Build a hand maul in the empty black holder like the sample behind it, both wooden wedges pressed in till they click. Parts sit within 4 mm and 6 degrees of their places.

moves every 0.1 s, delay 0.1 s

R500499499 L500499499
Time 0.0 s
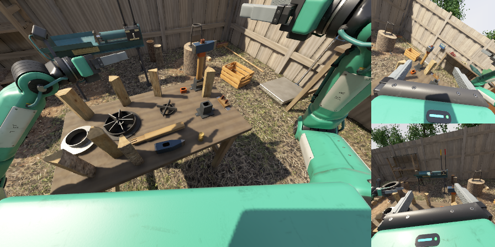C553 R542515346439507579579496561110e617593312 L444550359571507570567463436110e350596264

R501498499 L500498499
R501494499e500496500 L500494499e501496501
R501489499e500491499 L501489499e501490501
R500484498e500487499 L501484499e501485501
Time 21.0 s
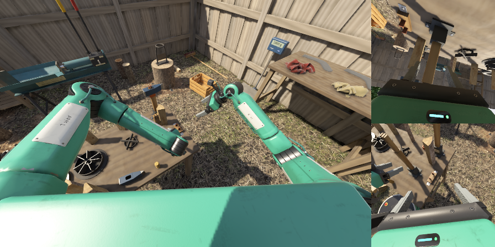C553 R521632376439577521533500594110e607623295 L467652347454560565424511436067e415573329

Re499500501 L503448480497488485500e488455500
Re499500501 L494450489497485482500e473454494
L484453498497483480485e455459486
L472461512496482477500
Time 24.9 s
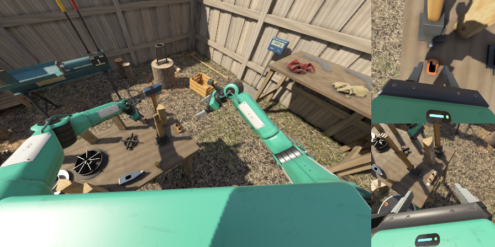C553 R522631376439577521533500594110e607623295 L420690400536591519548500412052e386596308

L502508500
hold
hold
hold
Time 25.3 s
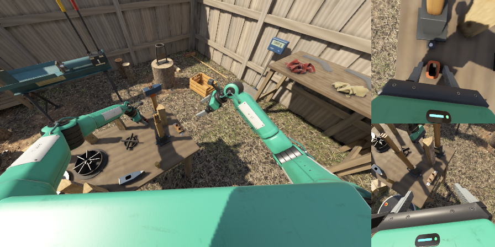C553 R522631376439577521533500594110e607623295 L420694400536591520548500412052e387598308

L500499499500500500460
L500499499500500500460
L501498498500500500460
L501498498500500500471
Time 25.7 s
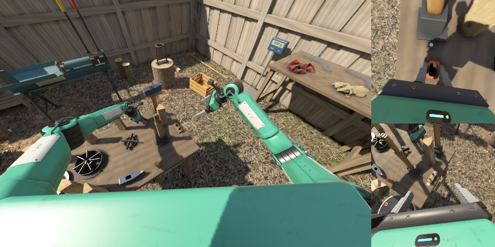C553 R522631376439577521533500594110e607623295 L420694400536591519548500412028e388598308

L500498499
hold
L500495499
L500487499
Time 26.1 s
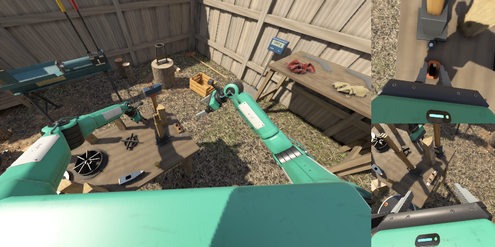C553 R522631376439577521533500594110e607623295 L420693400536591519548500412028e388598308

L500481499e494487502
L500481498
L500485499
L501493498
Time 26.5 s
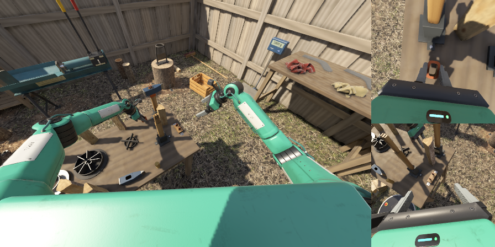C553 R522632376439577521533500594110e607623295 L420687400536591520548500412028e383593308

L501497499
hold
hold
L494486498
L489472496
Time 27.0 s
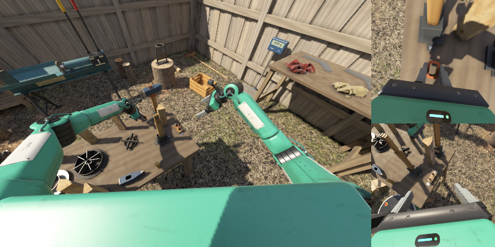C553 R522632376439577521533500594110e607623295 L420686400536591519548500412028e383593308

L488456495501499501500
L492449492501497501500
L500447489501497500500
L509450485500497499500
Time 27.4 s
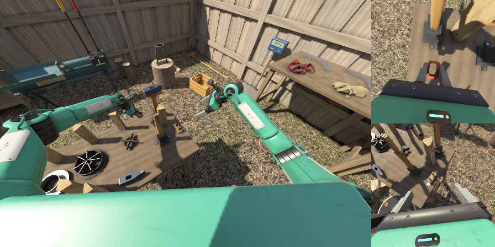C553 R522632376439577521533500594110e607623294 L416671399534591521550502413028e373583304

L521454479
L530455472499498500500
L538457468
L541459466e493477497
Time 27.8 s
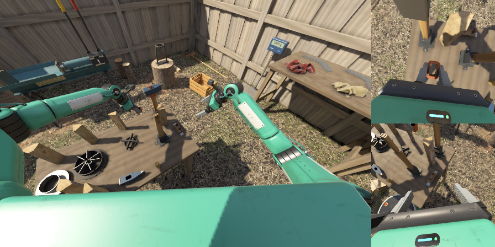C553 R522632376439577521533500594110e607623295 L424651390534591523553502415028e364571299

L543462465
L543464465500499499500
L543466466
L542467467
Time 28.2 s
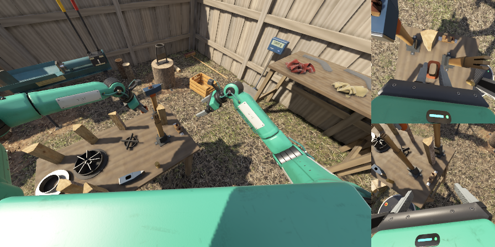C553 R522631376439577521533500594110e607623295 L441635376534591523554501416028e360562297

L538471470
L531477475
L522484483e507492508
L514490489e505493506
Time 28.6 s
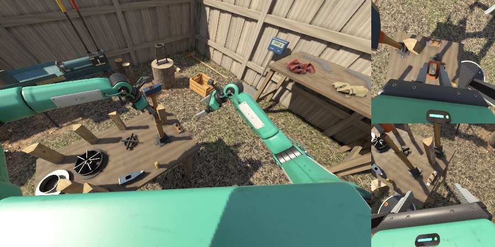C553 R522631376439577521533500594110e607623295 L456623364534591523554501416028e362558299

L507495494
hold
hold
L500499499
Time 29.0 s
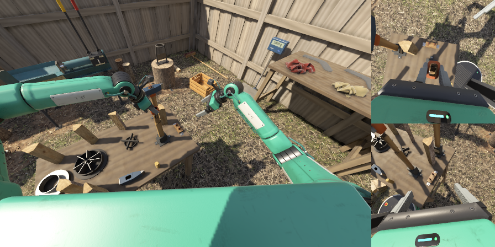C553 R522631376439577521533500594110e607623295 L460620361535591523554501416028e363556300

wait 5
L500504497
L500508495499500501500
L501510495
L501509498
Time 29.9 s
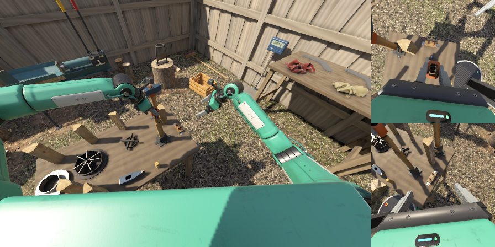C553 R522631376439577521533500594110e607623295 L460623360534592522554500416028e363557301

L500512499
L500516499
L500521498
L500524499
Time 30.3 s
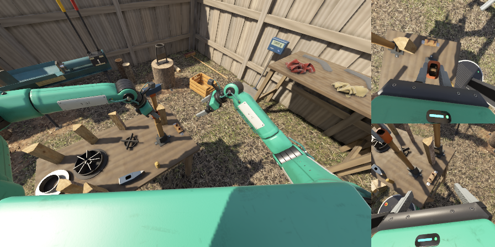C553 R522631376439577521533500594110e607623295 L460629360534592522554500416028e363559301

L501524499
L501521499
L501515499
L500509499
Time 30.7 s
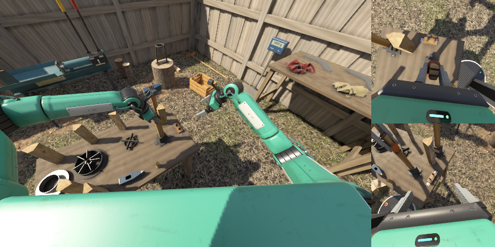C553 R522631376439577521533500594110e607623295 L460639360534592522554500416028e365564302

L500504499
L500501499
hold
hold
R490504491500499499500 L500500499500500500524
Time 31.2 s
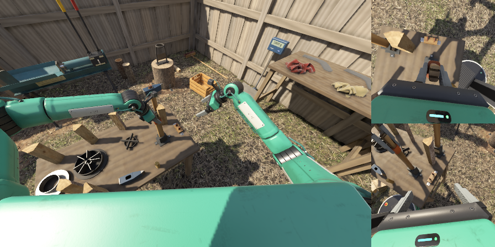C553 R522631376439577521533500594110e607623295 L460641360534591522554500416028e365565302

R478510481500497499500
R464516469500495499500
R457519462500493499500 L498498498e499495500
R452521458501491499500 L489496492
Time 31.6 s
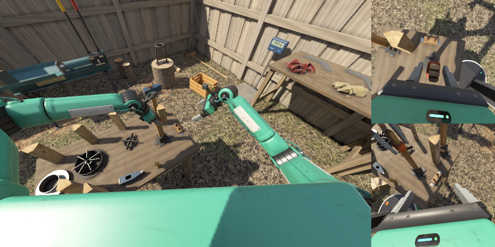C553 R513635370440577519530500596110e604625294 L460641360534591522554500416052e365566301

R452521458501490498460 L476493487500501500500
R451521457500489498460 L460493483
R451520457500488498460e469514498 L448493485501502499500
R451521458500488498480 L447499493501503499500
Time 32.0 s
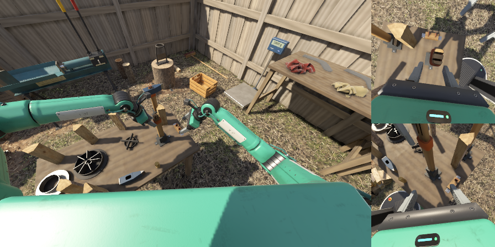C553 R490646350440579509513499599070e592633292 L448639355534591522553500415052e354563289

R451522458500487498500 L452504504501504499500
R452522459500487498500 L461509513501504499500
R453522459500487498500 L467511517501504498500
R453521459500487498500e461508498 L472511517501505498500
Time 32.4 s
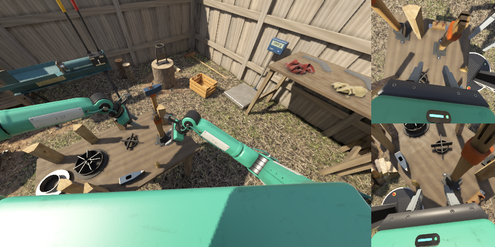C553 R469656334442581498495498600056e578637292 L429642358538590521548501412052e349564280

R452521459500486498500e459507497 L474511515502506497500
R451521459500486498500 L476511514502506496500
R452521460500487499500 L477511514501505496500
R452521461500489499500 L482509514501503498500
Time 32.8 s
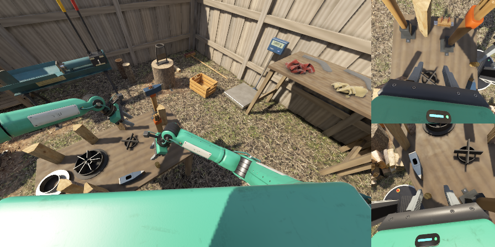C553 R448666317446583487475499597056e561640291 L417647365544588520541500409052e349567279

R453521461500490499500 L488508511
R457519463500492499500e457501489 L494503506
R462517467500494500500e462501487 L499500501500500500500
R472512475500496500500e471500490
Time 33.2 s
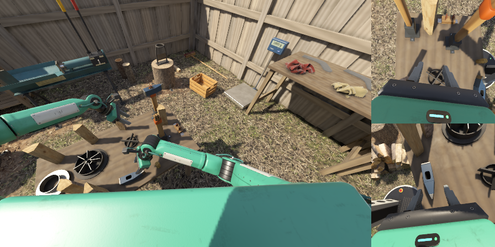C553 R431674303450584480463500593056e547640288 L412650369546587519539500408052e350569280

R482507484500498500500
R492503492
hold
hold
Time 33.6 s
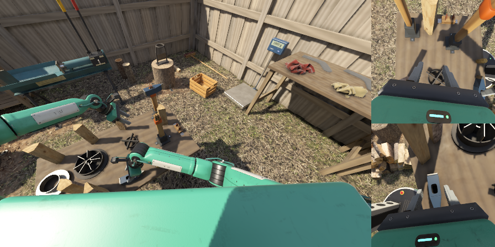C553 R421678295451584478459500591056e539640285 L413650369546587519539500408052e350569280

hold
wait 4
R502499500
hold
hold
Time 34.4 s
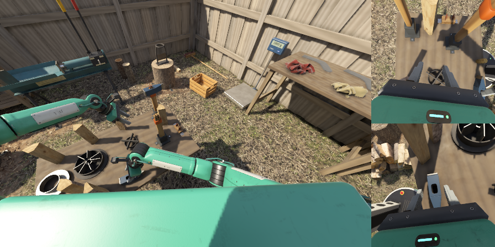C553 R422678296451584478459500591056e539640285 L413650369546587519539500408052e350569280

hold
R500509499
R498519499
R497526498e497499500
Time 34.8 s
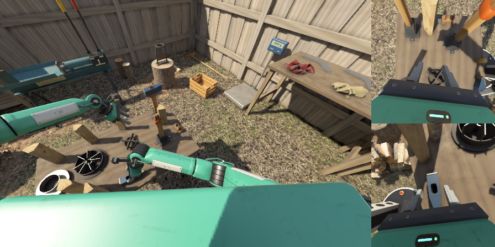C553 R422681296451584478459500591056e539640285 L413650369546587519539500408052e350569280

R497526498e497496505
R497523498500501501500e496496504
R496519497e495496504
R497513497e495495506 L501499499
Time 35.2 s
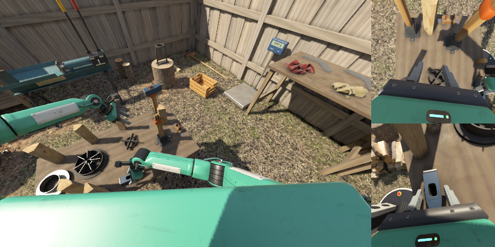C553 R420692295450584478460500592056e538640285 L413650369546587519539500408052e350569280

R498507499e496495507
R500502499e497497504
hold
R501499499
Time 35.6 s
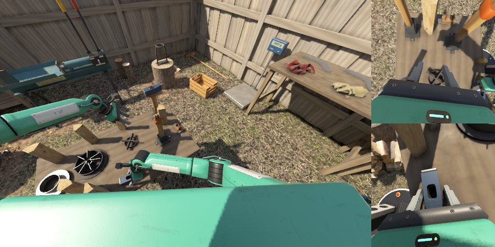C553 R419695295450584478460500592056e537638287 L413650369546587519539500408052e350569280

R501499499500500500460
R501499499500500500460
R500499499500500500460
R501499499500500500462
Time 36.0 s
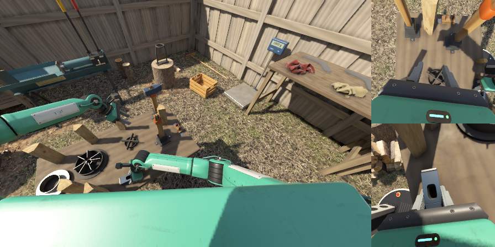C553 R419695295450584478460500592038e537638287 L413650369546587519539500408052e350569280

R501498499
R501491499
R501484499
R500477499
R500478500
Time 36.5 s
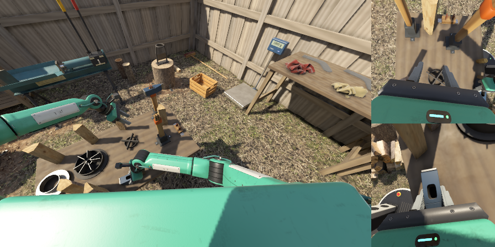C553 R419692294450584478460500592038e538637288 L413650369546587519539500408052e350569280

R501482500
hold
hold
R502497499
